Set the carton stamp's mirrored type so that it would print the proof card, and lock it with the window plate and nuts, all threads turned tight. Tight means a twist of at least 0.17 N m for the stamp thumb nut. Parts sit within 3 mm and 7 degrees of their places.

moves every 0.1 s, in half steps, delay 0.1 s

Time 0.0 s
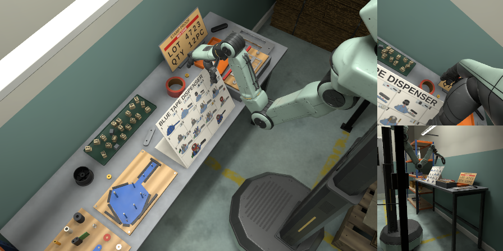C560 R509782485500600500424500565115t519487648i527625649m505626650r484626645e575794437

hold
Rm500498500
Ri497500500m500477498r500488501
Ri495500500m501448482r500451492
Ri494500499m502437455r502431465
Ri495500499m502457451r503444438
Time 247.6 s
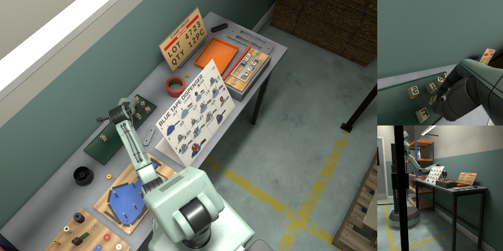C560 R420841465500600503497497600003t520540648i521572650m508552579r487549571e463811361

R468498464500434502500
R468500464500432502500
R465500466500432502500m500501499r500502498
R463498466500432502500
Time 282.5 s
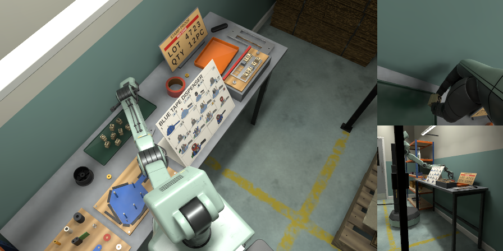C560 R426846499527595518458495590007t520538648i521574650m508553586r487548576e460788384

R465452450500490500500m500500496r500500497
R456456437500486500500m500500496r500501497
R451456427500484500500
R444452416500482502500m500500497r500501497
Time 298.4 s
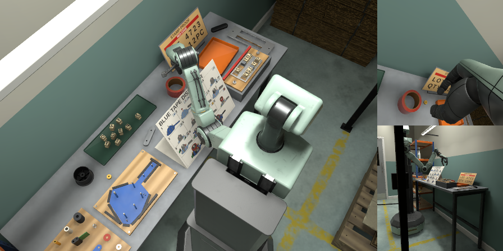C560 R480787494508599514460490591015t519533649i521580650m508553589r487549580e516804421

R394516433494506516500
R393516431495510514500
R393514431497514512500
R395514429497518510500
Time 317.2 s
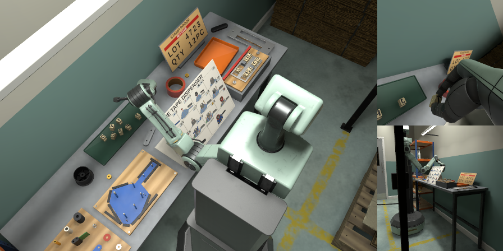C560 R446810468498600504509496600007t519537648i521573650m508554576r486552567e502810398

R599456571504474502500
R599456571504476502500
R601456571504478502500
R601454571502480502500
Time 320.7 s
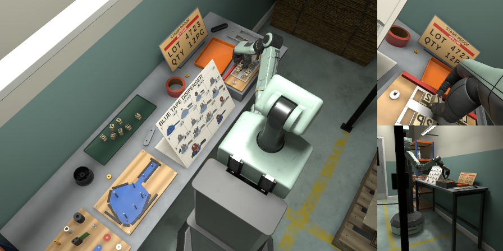C560 R559830534498600502423498564007t519537648i521573650m508554576r486552567e570798437

R500502500t503513497i502488497
R500506500
R500508500
R500510500
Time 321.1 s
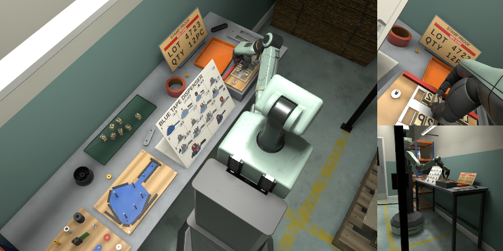C560 R559830534498600501422498563007t520538648i521574650m508554576r486552567e570797437

R500510500
R500508500t501511497i502487496
R500506500
hold
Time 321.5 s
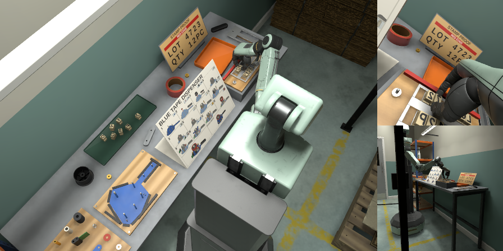C560 R559832534499600501422498563007t521538648i521574651m508554576r486552567e570798437

hold
hold
Rt500506498i501494498
Rt500501500i500499500
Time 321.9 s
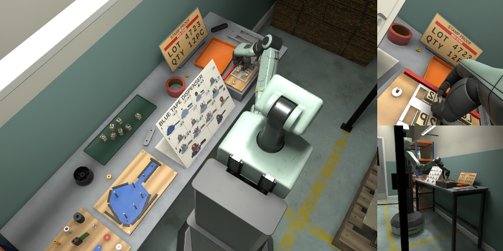C560 R559833534499600501422498563007t520538648i521574651m508554576r486552567e570798437

Rt500499500i500501500
hold
Rt500499500i500501500
Ri500501500
Rt500496500i499504500
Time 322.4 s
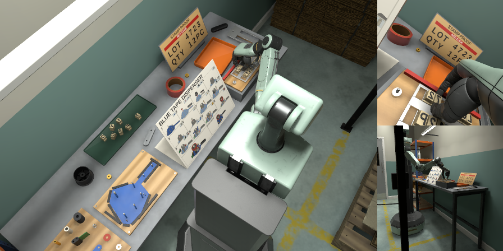C560 R559833534499600501422498563010t520536649i521576651m508554576r486552567e570798437

hold
Rt500498500m500499503r500498503
Rt500501500i500502500m500498504r500498505
R500496500t500501500m500498504
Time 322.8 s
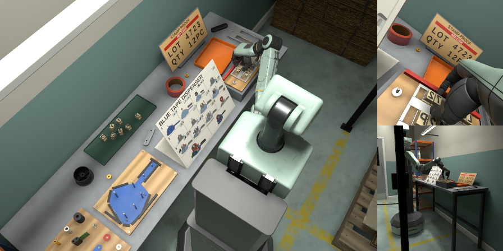C560 R559833534499600501422498563015t520532649i521578651m508554577r486552568e570798437

R500490500m500500502
R500482500m500500502r500500501
R500476500m500501504r500499504
R500464500m500501505r500498505
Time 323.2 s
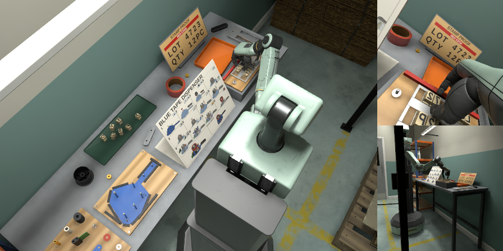C560 R559831534499600501422498563014t520533649i521580651m508552581r486550572e570797437

R498450498m500501504r500499505
R494426497500502500500t499499500
R486400495m499500503r500500502
R475384491500504500500
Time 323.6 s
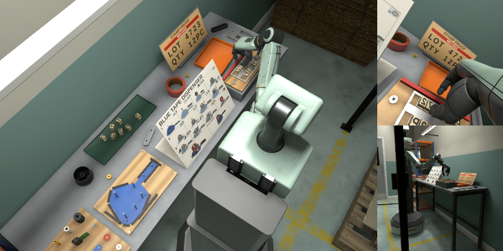C560 R559819534499600501423498564015t520533649i521580651m508553586r486549578e571795440

R461380486500508500500m500500502
R444390478498512500500m500500502
R425404470498516500500
R405422464498520500500
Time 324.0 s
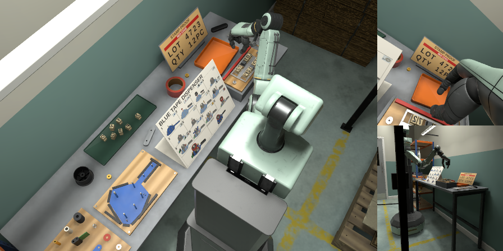C560 R551794530499600502427498568015t519532649i521580651m508553589r486548579e567789445

R390444458498522502500
R382470454498522502500
R380488451500524500500
R380502451500524500500
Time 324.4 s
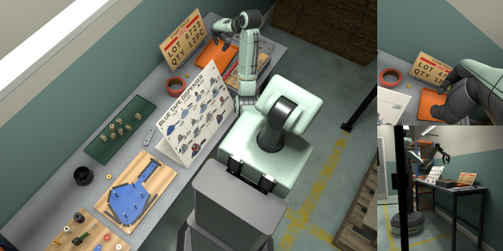C560 R531782523499600502438498578015t519532649i521580651m508553590r486548579e552790444

R380512451498524500500
R382518452498524500500
R383520448500524500500
R383520444500524500500
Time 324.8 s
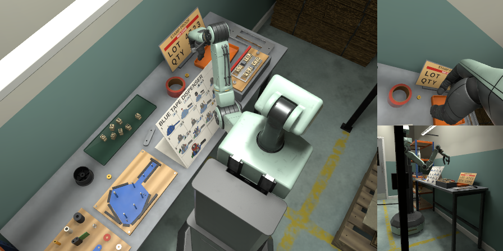C560 R501783510499600502456498590015t519532649i521580651m508553590r486548579e533796437

R386520440500524500500
R388520438500524500500
R390520436500524500500
R390522434500524500500
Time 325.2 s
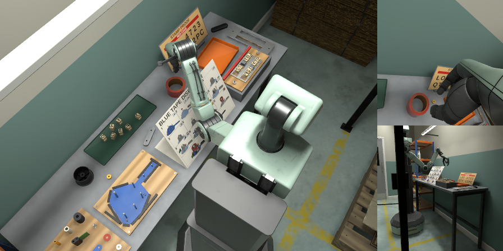C560 R476788497499600502474498596015t519532649i521580651m508553590r486548579e515800425

R390522432500524500500
R393520431500524500500
R395520429500524500500
R393520427500526500500
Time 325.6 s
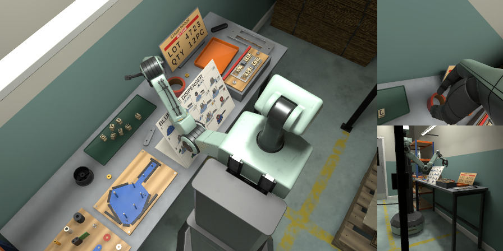C560 R454792484499600502490498600015t519532649i521580651m508553590r486548579e500800412

R395522425500526500500
R397526427500524500500
R401538427500522500500
R409554432500520500500
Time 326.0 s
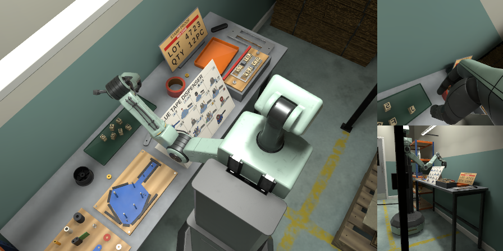C560 R428798465500600502513498599015t519532649i521580651m508553590r486548579e486796400

R418574439500518500500
R431592451500516502500
R446608462500512502500
R462614474500508502500
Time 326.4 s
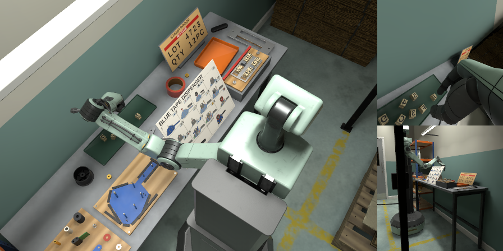C560 R412811452501600502526498597015t519532649i521580651m508553590r486548579e478792391

R478616482500506502500
R489602491
R496576498
R500546500
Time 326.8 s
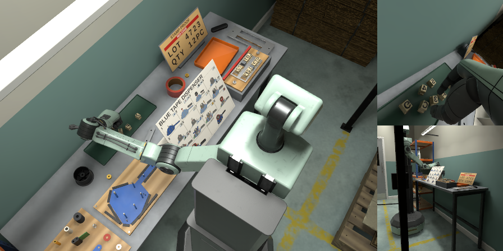C560 R404838447502600502532497595015t519532649i521580651m508553590r486548579e478793388

R502518500
hold
hold
R502500502
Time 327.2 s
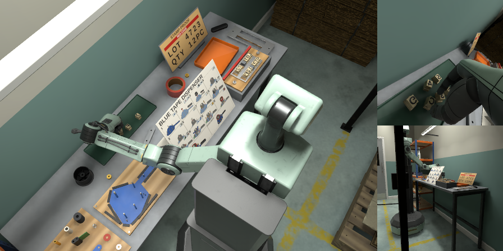C560 R404844446501600502532498595015t519532649i521580651m508553590r486548579e479794387

hold
R502500502
hold
hold
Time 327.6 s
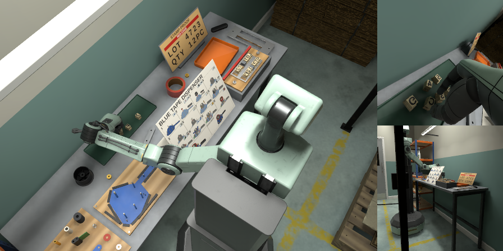C560 R404844447501600502532498595015t519532649i521580651m508553590r486548579e479794388

hold
R496508502
R494516501
R494518501
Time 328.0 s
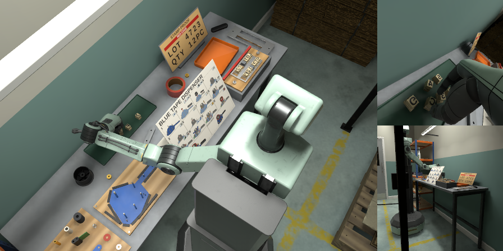C560 R403846447501600502532498595015t519532649i521580651m508553590r486548579e479794388

R496518500
R500516500
R500514500t500502500i500496500
R500512500t500505500i500493500
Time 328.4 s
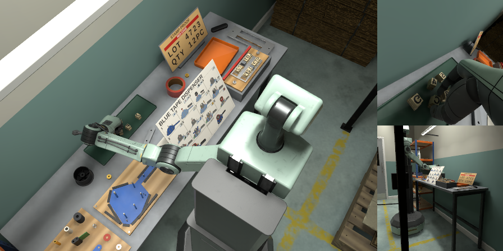C560 R403849447501600502532498595015t519532649i521580651m508553590r486548579e478793388

R500508500t500505500i500493500
R500504500t500505500
Rt501502500i501496499
Rt501506498i502491497m500499498r500500498
Rt501510497i502487496m500499496r500500496
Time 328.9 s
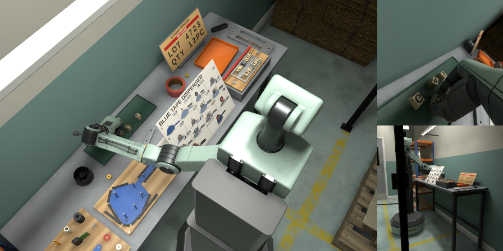C560 R403851447501600502532498595008t519536649i521574651m508553590r486548579e478792388

Ri501489497
Rt501512496i501488496m500500496r500500497
R500500498i502488496m500500496r500500497
Rt501512497m500500496r500500497
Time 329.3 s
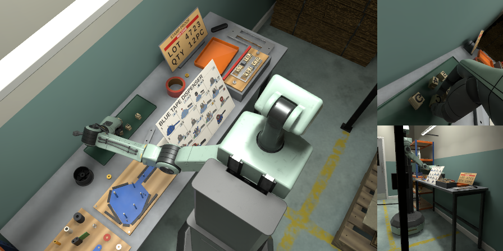C560 R403851447501600502532498595007t519537649i521572650m508552586r486548576e478792388

R500500498m500500496r500501497
Rm500500496r500501497
Rt502513497m500500496r500501497
hold
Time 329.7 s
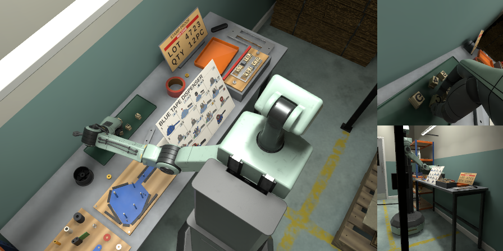C560 R403851447501600502532498595007t519536648i521572650m508553580r486549571e478793388

R500486500m500501497r500501498
R500462500
R500432500
R504404502r500501499
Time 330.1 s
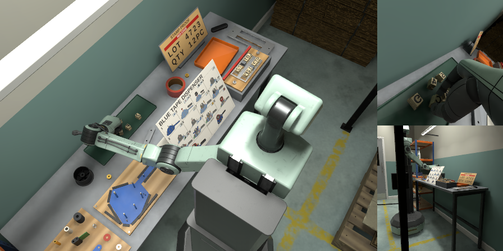C560 R403849447501600502532498595007t520537648i521572650m508553576r486550569e478793388

R510384505500498498500
R517378508502496498500
R527378513502492498500
R540382520502488496500
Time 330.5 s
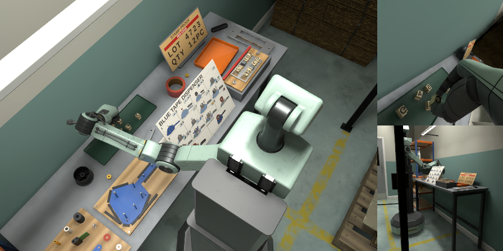C560 R404827448501600503531497595007t520537648i521572650m508554576r486551567e477791389

R553394528504486496500
R569408533506482497500
R582428539507478495500
R594450544509474495500
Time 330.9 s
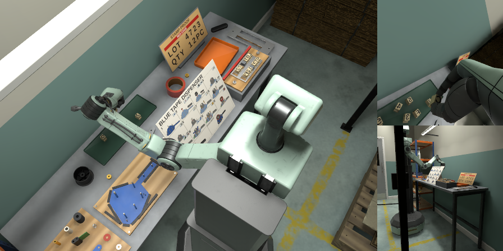C560 R416800454501600507519493598007t520537648i521572650m508554576r486551567e480793392

R600468549511472495500
R607480553511472495500
R610488560508472497500
R608490565506476499500
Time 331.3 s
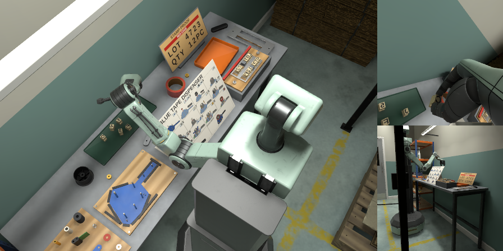C560 R438792465502599514498486599007t520537648i521572650m508554576r486551567e492803398

R605488569504480500500
R603484573502482500500
R601484577500484500500
R596484580498486502500
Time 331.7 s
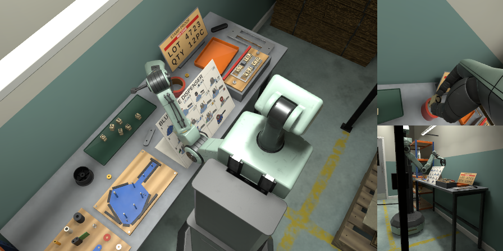C560 R461789480499598518481482597007t520537648i521572650m508554576r486551567e507808408

R594482584498488502500
R594482584496488502500
R596482580496488502500
R603482573496486502500
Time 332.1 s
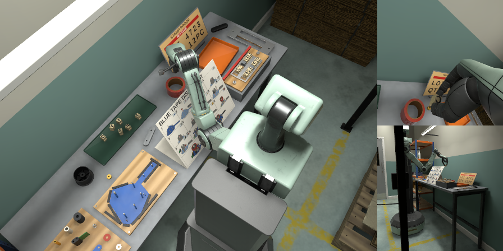C560 R479786496497599516472484595007t520537648i521572650m508554576r486551567e520805422

R608484564494484501500
R613486554494482501500
R616486544496478500500
R621488533496476498500
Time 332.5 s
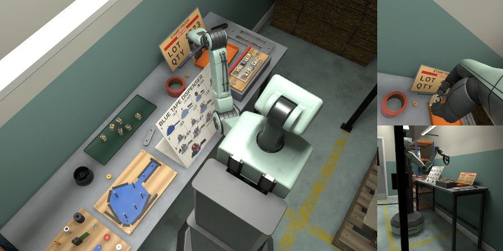C560 R505782513494599510459489590007t520537648i521572650m508554576r486551567e537799435

R624492523496474498500
R625496513496474498500
R622506505494472495500
R616528502496472496500
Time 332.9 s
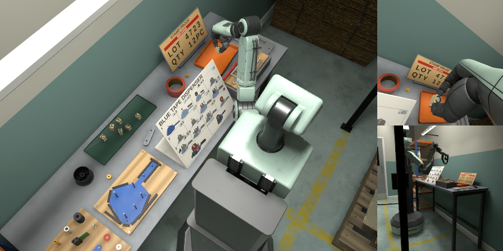C560 R532780519495600506441492581007t520537648i521572650m508554576r486551567e556794442

R604556501496476496500
R584582501496482496500
R564602501498486498500
R544616499498490498500
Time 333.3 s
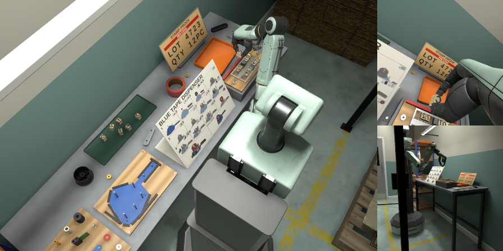C560 R555792519497600502427496568007t520537648i521572650m508554576r486551567e570794440

R528618499500494498500
R514614499500496498500
R508604499
R502580500
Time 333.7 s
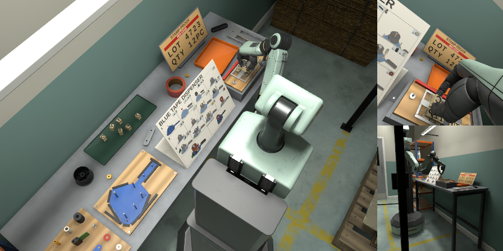C560 R563817519498600501423498564007t520537648i521572650m508554576r486551567e572803431

R500552500
R500522500
hold
hold
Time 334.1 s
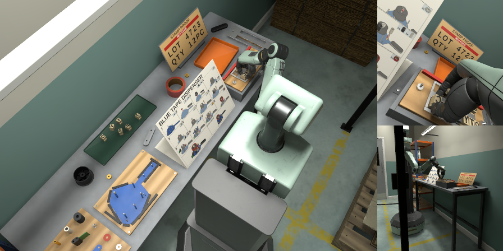C560 R563830519498600501423498564007t520537648i521572650m508554576r486551567e571807427

hold
hold
R500500500502498500500
R500502498
R500506498
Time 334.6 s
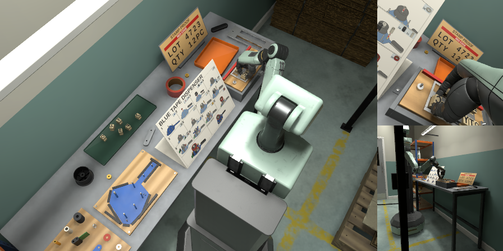C560 R563830519498600502423497563007t520537648i521572650m508554576r486551567e571807427

R500508500
R500510500
R500510500
R500508500
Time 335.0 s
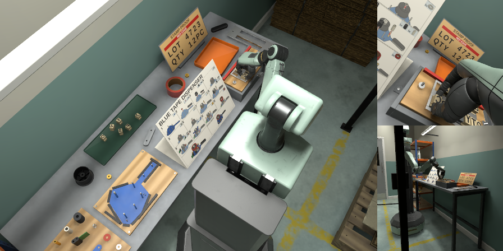C560 R563832519498600502423497563007t520537648i521572650m508554576r486551567e571808426

R500506500
R500504500
hold
hold
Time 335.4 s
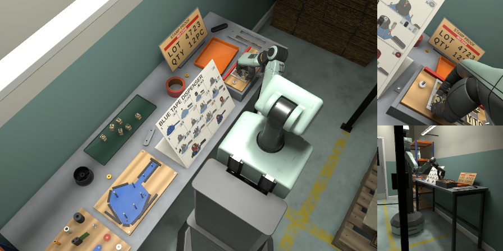C560 R563833519498600502422497563007t520537648i521573650m508554576r486551567e571808426

Rt501507498i501494498
Rt501500500i500499500
Rt500499500i500501500
Rt500499500
Rt500499500i500501500
Rt500499500
Rt500496500i499503500
Rt500497500
Rt500499500i499504500m500500502r500499503
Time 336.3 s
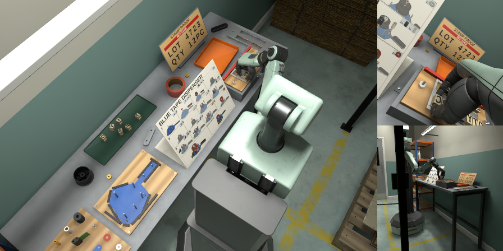C560 R563833519498600502422497563012t519533649i521575650m508553576r486551567e571808426

Rt500501500m500497505r500498507
R500496500m500499508r500497508
R500490500m500500505r500499507
R500482500m500500503r500499505
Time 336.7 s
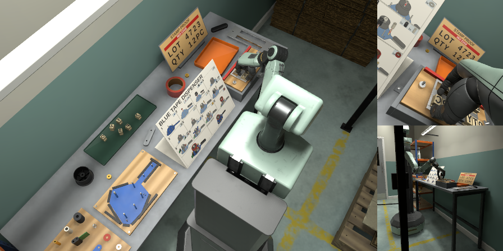C560 R563833519498600502423497563014t520533649i520580651m508552582r486549575e571808426

R500474500m500500503r500500503
R500464500
R500450500m500500503r500500501
R496428500m500500503
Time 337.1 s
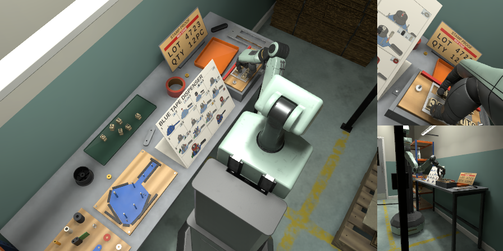C560 R563826519498600502423497563014t520533649i520580651m508552585r486548579e572807427

R490402499500502500500
R480386498500504500500m500501502
R470380497500506502500m500501502
R454384495502512502500
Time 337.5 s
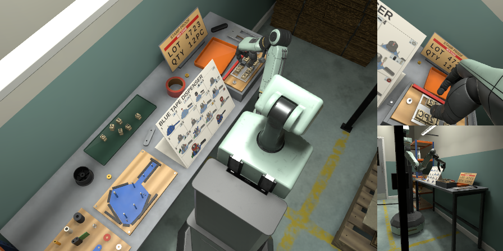C560 R560804519498600503424497565014t520533649i520580651m508552588r486548580e572801434

R432394493504516500500
R411418489506520501500
R391444487508524501500
R379472485508528501500
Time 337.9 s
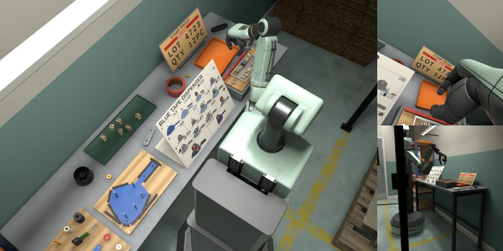C560 R544783517498600507434493575014t519533649i520580650m508552590r486548580e565795441

R375494485508528501500
R376508477506524501500
R377514467504520500500
R382516458502514502500
